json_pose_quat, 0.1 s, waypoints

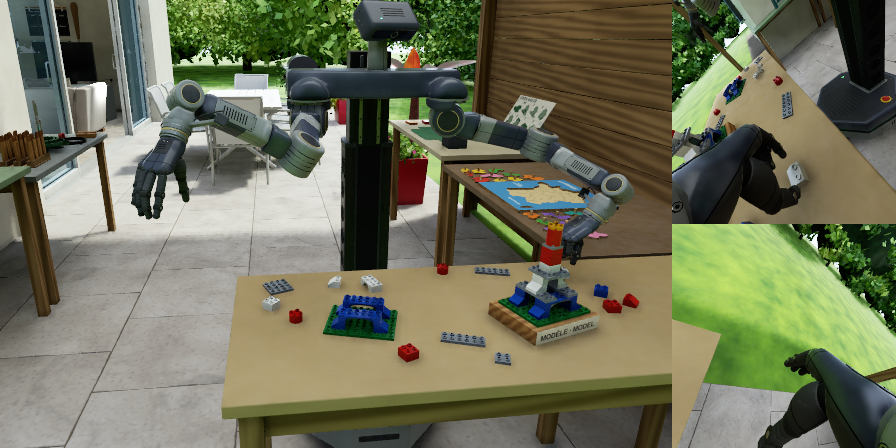R 562 -539 298, 0 -1 -100, 91 -41 0, 96, tips 15 -12 123, 21 106 124, 4 106 125, -13 107 122, -28 104 102. L 395 470 46, 0 0 -100, -2 100 0, 28, tips 15 -17 124, 15 -76 125, 6 -44 74, -10 -41 66, -21 -39 59. Base. Camera 1658 -324 632, -94 12 -33, 12 99 0
{"right": {"position": [0.562, -0.539, 0.298], "rotation": [0.003, 0.839, 0.544, -0.001], "gripper": 0.096, "thumb": [0.015, -0.012, 0.123], "index": [0.021, 0.106, 0.124], "middle": [0.004, 0.106, 0.125], "ring": [-0.013, 0.107, 0.122], "little": [-0.028, 0.104, 0.102]}, "left": {"position": [0.395, 0.470, 0.046], "rotation": [0.000, 0.008, -1.000, 0.001], "gripper": 0.028, "thumb": [0.015, -0.017, 0.124], "index": [0.015, -0.076, 0.125], "middle": [0.006, -0.044, 0.074], "ring": [-0.010, -0.041, 0.066], "little": [-0.021, -0.039, 0.059]}, "base": [0.000, 0.000, 0.000]}

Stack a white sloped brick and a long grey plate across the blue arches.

{"left": {"position": [0.396, 0.469, 0.027], "rotation": [0.000, 0.012, -1.000, 0.001], "gripper": 0.020, "thumb": [0.015, -0.025, 0.124], "index": [0.015, -0.069, 0.125]}}
